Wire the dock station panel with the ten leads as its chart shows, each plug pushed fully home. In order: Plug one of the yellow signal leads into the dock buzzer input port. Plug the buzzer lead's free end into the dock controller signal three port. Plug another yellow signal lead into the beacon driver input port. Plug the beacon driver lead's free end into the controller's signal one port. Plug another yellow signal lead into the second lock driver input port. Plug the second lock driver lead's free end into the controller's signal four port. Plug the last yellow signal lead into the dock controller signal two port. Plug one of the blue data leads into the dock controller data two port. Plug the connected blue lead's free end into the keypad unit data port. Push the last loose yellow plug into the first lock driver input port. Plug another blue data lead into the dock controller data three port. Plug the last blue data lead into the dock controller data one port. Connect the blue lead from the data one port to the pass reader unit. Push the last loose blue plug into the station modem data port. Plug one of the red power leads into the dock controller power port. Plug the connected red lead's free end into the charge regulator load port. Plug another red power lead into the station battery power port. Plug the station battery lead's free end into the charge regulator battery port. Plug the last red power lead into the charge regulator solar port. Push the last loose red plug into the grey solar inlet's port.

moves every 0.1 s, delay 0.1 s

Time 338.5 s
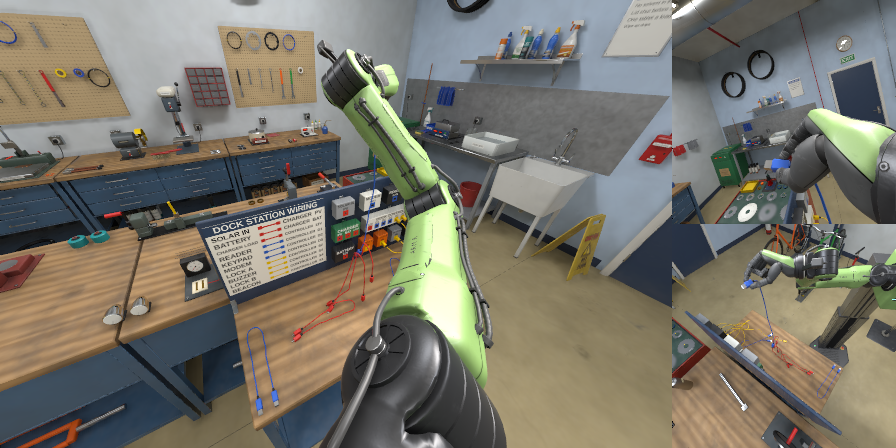C535 R522518417493548587588462528002t512535623i516560625m507545563r490543556e549560347 E440536

R500499498
R500499499
hold
hold
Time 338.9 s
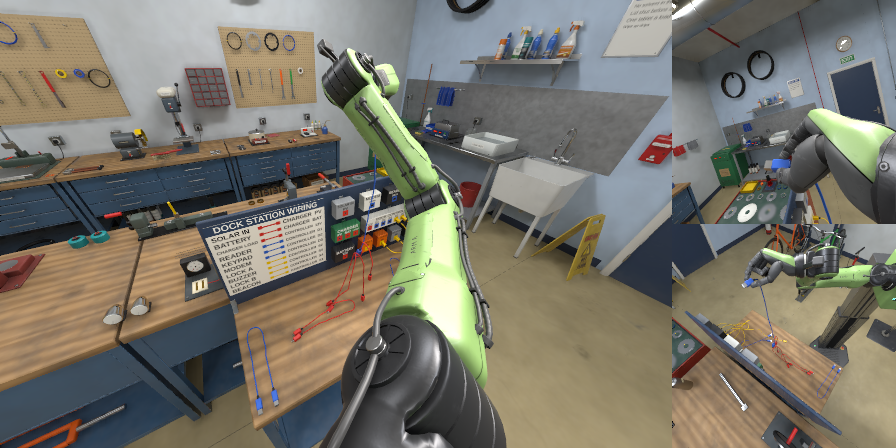C535 R523517417493548587588462528002t511535623i516560625m507545563r490543556e549560347 E440536

hold
hold
hold
hold
